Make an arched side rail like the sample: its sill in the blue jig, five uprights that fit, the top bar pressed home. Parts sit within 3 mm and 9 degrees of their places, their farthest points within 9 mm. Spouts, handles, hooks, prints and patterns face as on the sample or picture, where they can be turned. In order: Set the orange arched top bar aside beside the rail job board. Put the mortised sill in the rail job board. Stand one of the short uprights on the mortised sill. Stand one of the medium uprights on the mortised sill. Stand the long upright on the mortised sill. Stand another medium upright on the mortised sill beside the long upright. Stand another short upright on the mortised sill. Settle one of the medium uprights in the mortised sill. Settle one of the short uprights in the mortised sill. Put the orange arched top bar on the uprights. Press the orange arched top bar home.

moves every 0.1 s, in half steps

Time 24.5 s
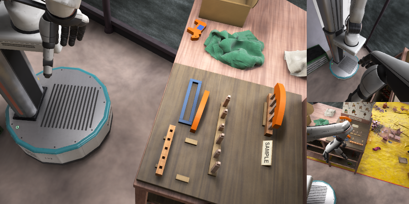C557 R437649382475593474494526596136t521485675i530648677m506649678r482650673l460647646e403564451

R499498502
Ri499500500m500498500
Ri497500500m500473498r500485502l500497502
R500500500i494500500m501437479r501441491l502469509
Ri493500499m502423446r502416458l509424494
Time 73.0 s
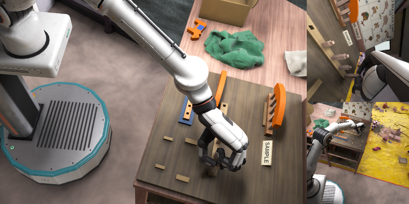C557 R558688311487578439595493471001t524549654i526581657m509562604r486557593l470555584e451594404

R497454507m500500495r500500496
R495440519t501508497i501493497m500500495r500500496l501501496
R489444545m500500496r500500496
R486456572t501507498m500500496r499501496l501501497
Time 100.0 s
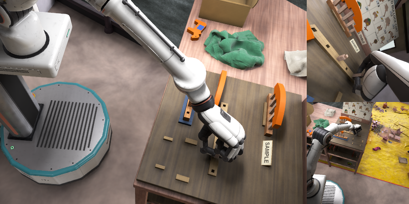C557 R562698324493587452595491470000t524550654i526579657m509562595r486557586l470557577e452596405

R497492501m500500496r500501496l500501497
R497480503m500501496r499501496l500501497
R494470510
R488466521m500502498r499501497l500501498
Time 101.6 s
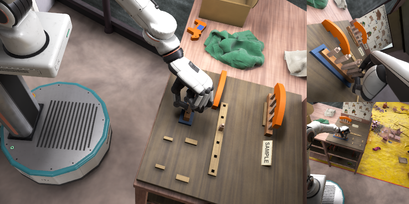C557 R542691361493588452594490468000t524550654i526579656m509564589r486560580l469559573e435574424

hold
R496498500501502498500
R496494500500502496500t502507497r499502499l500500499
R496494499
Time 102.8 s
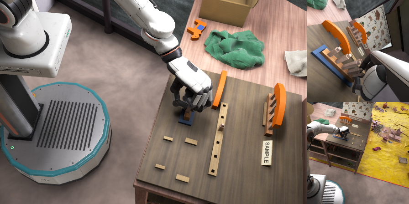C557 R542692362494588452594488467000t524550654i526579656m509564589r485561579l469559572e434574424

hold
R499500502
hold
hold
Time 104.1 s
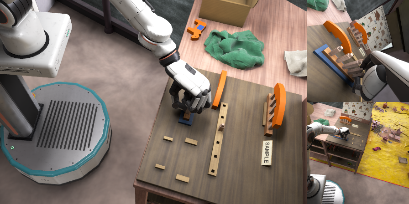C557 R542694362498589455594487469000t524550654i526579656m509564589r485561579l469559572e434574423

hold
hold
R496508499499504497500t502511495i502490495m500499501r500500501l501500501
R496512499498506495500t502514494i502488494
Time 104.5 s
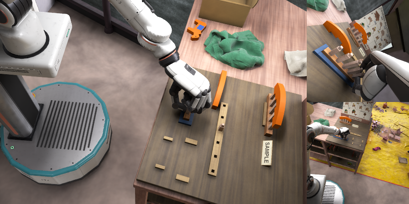C557 R542695362498589454594486468000t524550654i526579656m509564589r485561579l469559572e435574423

R497516501t502515493
R496522500i502487493r500500499
R496526499m500500501
R496530499499502502500i502487494m500500501l500500499
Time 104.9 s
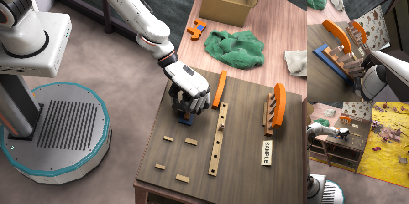C557 R542696362499589454593483467000t524550654i526578656m509564588r486561580l469559573e435575423

R494532498i503487493
R494532498
hold
hold
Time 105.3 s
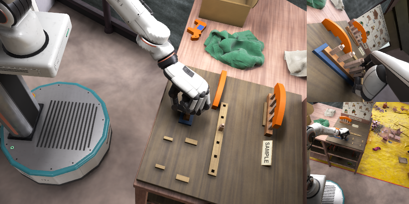C557 R542697362499589454592483466000t524550653i528578656m509565587r486561579l468559572e436575423

R495522496503500508500t502513495i501488494
R499512497508500512500t502511496i501490495
R501506498507500509500t501510497i500491496
R500500500506500507500t501509497i500492496
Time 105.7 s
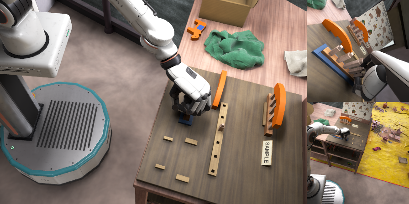C557 R542697362495591458593489465000t524550653i527578656m509565587r486561579l468559572e436576422

R498500499t501508498i500493497
Rt502507497
Ri501493497
Ri501494497
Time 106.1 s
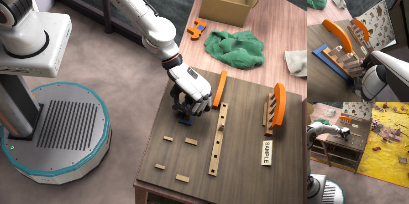C557 R542697362494591460593491465000t524550654i526579657m509564588r486561579l468559572e436576422

Rt501507498
R498500499501500503500
R500500500502500505500t501505498i501495497
Rt500502499i500498499
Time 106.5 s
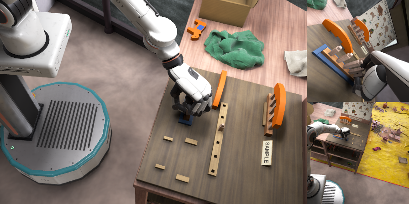C557 R542697362492591460594493465000t524550654i526579657m509564588r486561579l468559572e437576422

R499498502t500499500i500501500m500501500
R497496501t500499500i500501500m500501500
R497492501t501498500i500502500m500500499
R498484499t501498500i500502500m500499500
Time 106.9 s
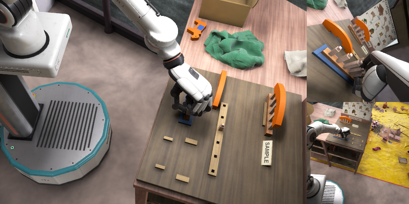C557 R542696362491591461594494465003t523548654i526581657m509565588r486561579l468559572e436576422

R500478500t500494500i499507499m500499503r500499502l500499502
R498476499t500493500i499510500m500499508
R497476501t500495500i499508500m500500510r500497509l501497507
R499464504499500502500t501499500m500500508r500498506l501499504
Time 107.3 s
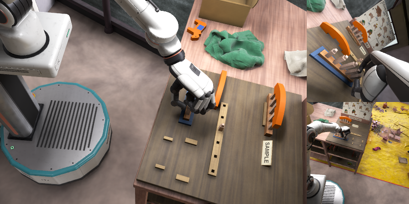C557 R542692362492591460594494465012t524542654i525589657m509563594r486560581l468558574e434574423

R502450511497500501500m500499508r500496506l502498508
R508446531493498502500m500498506r500498505
R513454550488498504500t500501500m500499505l501499506
R519466569483498506500r500500503
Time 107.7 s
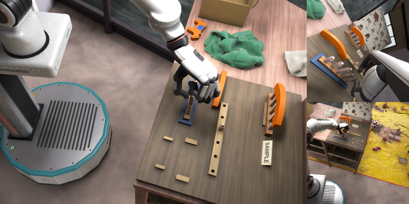C557 R544681367491589456594493466013t525542654i525591657m509562604r486556591l470555583e431572427

R521482581480496507500r500501502
R520502576481496506500r500501502
R517520558485498505500
R509538538490498503500
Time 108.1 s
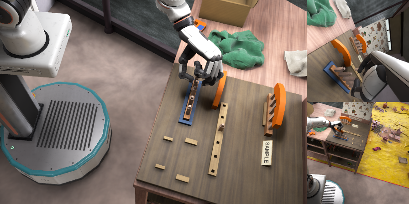C557 R548680381488583445595493469012t524542654i525591657m509562605r486557593l470556585e435574434

R505546521496498500500
R499540508
R497524501500500500500
R498508499
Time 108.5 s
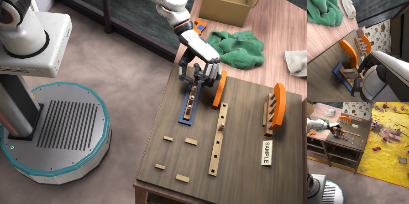C557 R549688385488581442595493470012t524542654i525591657m509562605r486557593l470556585e440576435

R497502501
hold
hold
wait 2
R499498497
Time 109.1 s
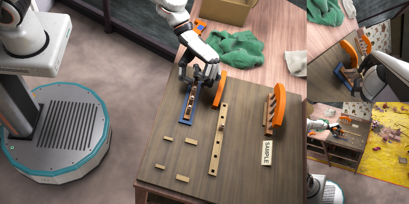C557 R549689385488581442595493470012t524542654i525591657m509562605r486557593l470556585e440576435

hold
R499500497
hold
hold
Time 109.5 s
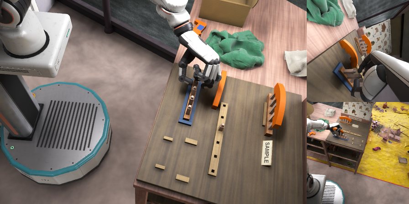C557 R549689385488581442595493470012t524542654i525591657m509562605r486557593l470556585e440577434

hold
R496498500498498499500t500504500i501495500
hold
Rt500504500i500495500
Rt500503500i500495500
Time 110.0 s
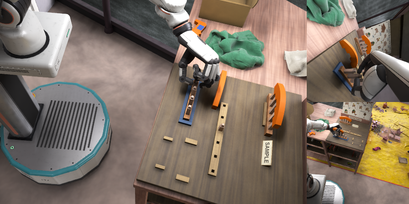C557 R549689385488580442595492471006t525546654i525587657m509562605r486557593l470556585e440576435

Ri500495500
Rt500502500i501494500
R495500496506500496500t500503500i501494499
R494500493511500494500t500504500i501494499
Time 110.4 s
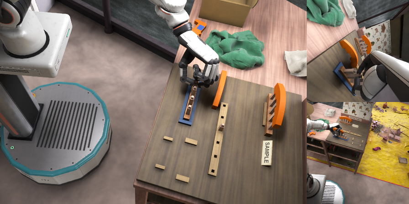C557 R549689385489581443595492471001t525548655i526581657m509562605r486557593l470556585e439576434

Rt500500499i500499499
Rt500503498i500497498m500500498r500501498l501500498
Rt501506497i501494497m500499495r500500496l501500496
Rt501507497i501493497r500500496
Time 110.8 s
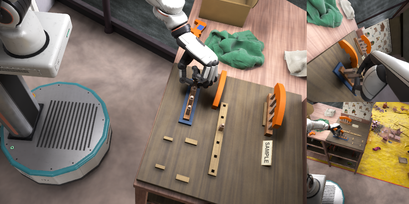C557 R549689384491583446595491470000t524549654i526579656m509562603r486557591l470556583e438575433

Rt501508497i501493497m500500495r500500496l501501496
R498498499i501493497m500500495r500500496l501501496
R498498499501500498500r500501496
R496498499503500497500m500500496r500501496l500501497
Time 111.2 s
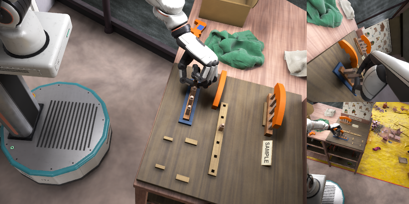C557 R549689384491583446595491470000t525550654i526579656m509562597r486557587l470557578e438575433

R495498496505500498500t501506498i501495498
Rt500502499i500498499m500500501r500500501l500500501
R496498499501498498500t500499500i500501500
Rt500499500r500499502
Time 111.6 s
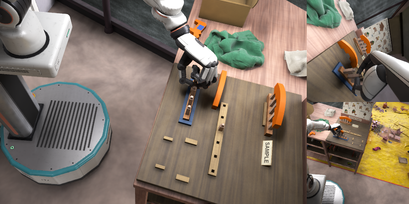C557 R549689384493585447595490471000t524549654i526580657m509561596r486557586l470557578e437575433

R497496501500500500500t500498500i500502500
R500496506t500497500
R501498513t500494499i499507499m500500502r500500501l501499501
R505500521t500493500i499510499m500500503r500500503l500500502
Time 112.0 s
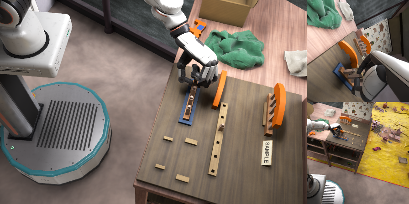C557 R549689385492585447595490471005t524545654i526583657m509561597r486557587l470557578e437575433

R505502526497500501500t500497500r499501505l500499502
R505506527492500503500i499504500m499500503r499501505l500500502
R505510526490500505500m499500506r500500503l500500502
R506510519492500505500r500500503l500500502
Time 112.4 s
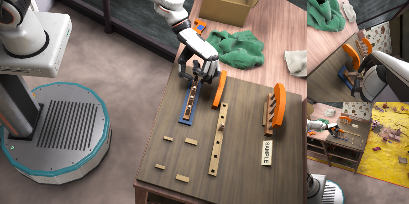C557 R550691391491582444595491471012t524542654i525591656m509561602r486557592l469556581e440576436

R501508513494500504500l500500503
R500502506
R499498504m500501501l501500502
R498498499500500500500l501499501
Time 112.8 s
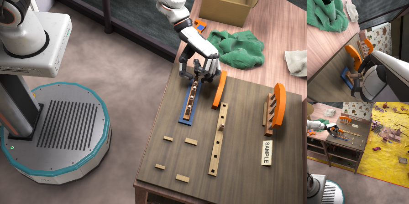C557 R551692393489580442595492471012t524542654i524591656m509561605r486557594l469556584e442578437

hold
Rt500502500i500497500
R498500499t500505500i500495500
R501500498i501495500
R501500498500502500500i501495500
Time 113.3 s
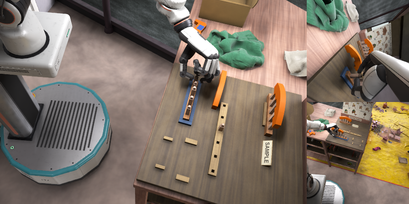C557 R551692392489580441595492471007t524546654i525588657m509562605r486557594l470555585e442578437

R498500499t500502500i501495500
Ri500495500
R496498499502500501500t500502500i500495500
R498500495508500501500t500503500i500495500
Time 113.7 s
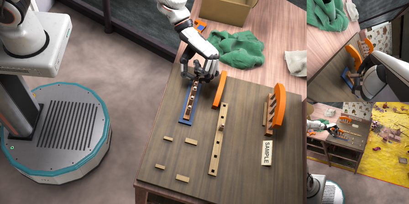C557 R551692392488581442595493470002t524548654i526583657m509562605r486557594l470555585e442578437

R497502492513500501500t500504500i501495500
R497502492t500499500i500499499
R497502497t501503498i501495497m500500499r500500498l500500499
Rt501509495i501491494m500500495r500500496l501500496
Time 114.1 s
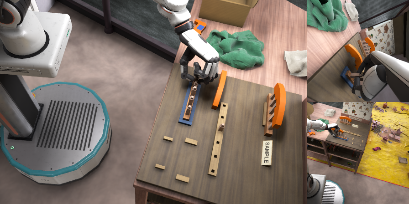C557 R551693392488584446595495470001t524549654i526580657m509562605r486557594l470555584e442578436

R498500499t501513494i502488493r500500496
Ri502489494m500500495r500500496l501501496
Rt501512495i502488494m500500496r500500496l501501496
Ri502488495m500500496r500500496
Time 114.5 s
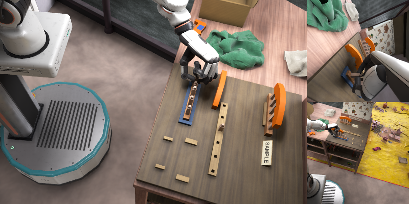C557 R551693391488584446595495470000t524551653i526579656m509562599r486557588l470556579e442578436

R498500499m500500496r500501496l500501497
R498502499t502512495m500500496r500501496l500501497
R497502497503500499500m500500496r500501496l500501497
R497502497505500498500t502509497i502491496
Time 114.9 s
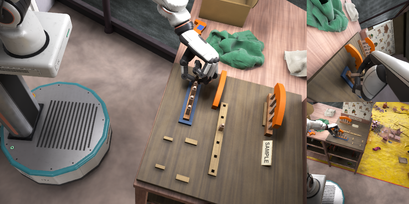C557 R551693391488584447595494470000t524551653i526579656m509562594r486558583l470557575e442578436

R497500497t501503499i501497499m500500501r500500501l500500501
Rt500499500i500501500m500500503r500500503
R496500499t500499500
R496496499t500498500i500502500r500500501
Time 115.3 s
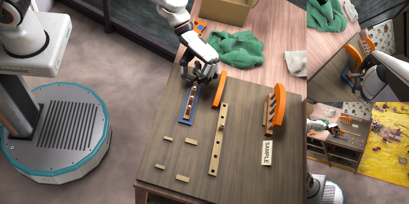C557 R551694391489585448595494470001t524549654i526580657m509562595r486558585l469557576e441577435

R498488499t500498500i500502500
R498476499t500494500i499507500m500500502r500500501l501499502
R501462498t500493500i498510499m500500505r500500503l500499502
R507452498t500499501i499503500m500500507l500500504
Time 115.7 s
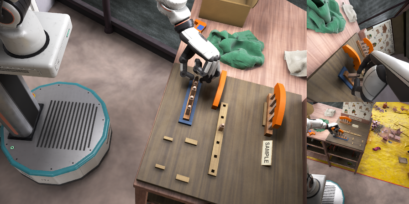C557 R551689391489585448595494470009t524544654i525587656m509562598r486557586l470557578e439576435

R527460497497502501500t500497501i499505500m500500507r499500503l500500504
R548476497496502500500t500497500i499504500m500500503r499500503l500500504
R570498495493502502500t500496500m500500503r500500503
R581510495491504501500t500498500r500500503l500500502
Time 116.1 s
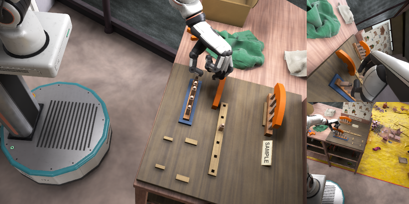C557 R561684390487583446595494469015t524540654i524593656m509562604r486557591l469557582e445580436

R572518496492504499500i500501500r500500503
R555518495493502497500l501499501
R532514495l501499501
R514512497l501499501
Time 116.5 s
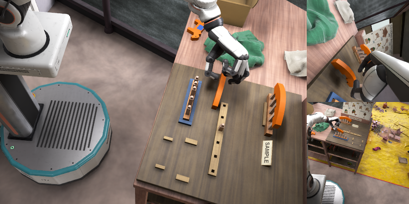C557 R573688389485581443594493466017t524539655i524594656m509562605r486557593l469556584e456590436

R503504499
hold
R498500499498500499500
R498500499
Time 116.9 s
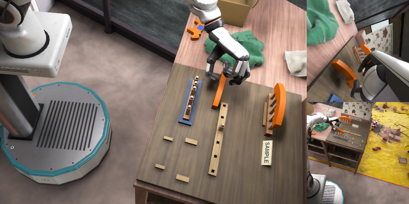C557 R574688389486580442594492467017t524539655i524594656m509562605r486557594l470555584e457591436

hold
hold
R498504499
R498514499
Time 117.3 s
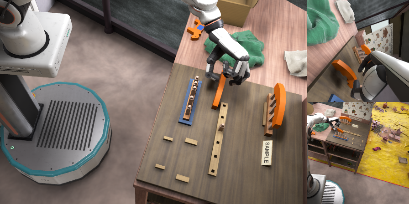C557 R574689389486580442594492467017t524539655i524594656m509562605r486557594l470555584e457591436

R496524499
R496528500501498498500t500503500i500497500
R497524501t500505500i500495500
R498516499
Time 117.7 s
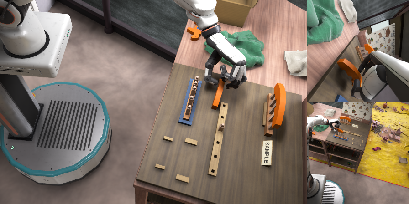C557 R574695389487580442594492468011t524543655i525591656m509562605r486557594l470555584e458593436

Ri500495500
Rt500502500i500495500
Ri500495500
Rt500503500i500495500
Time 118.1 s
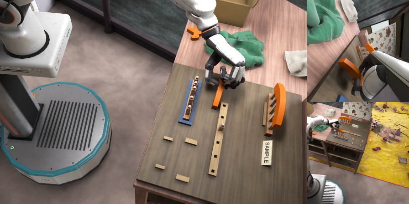C557 R574696389487580442594492468006t524545655i525585657m509562605r486557594l470555584e459593436

Rt500503500i500495500
Rt500504500i500495500
Rt500500499i500498499
Rt501504498i501496497m500500497r500500498l500500498
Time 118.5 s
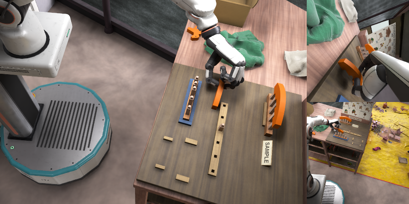C557 R574696389487580442594492468004t524546655i525583657m509561605r486557594l470555584e459593436

R498498499t501507496i501493495m500499495r500500496l501500496
R498490499t501508496i501492496r500500496l501501496
R496478499t501509497i501492497m500500495r500500496l501501496
R491460496m500500495r500500496l501501496
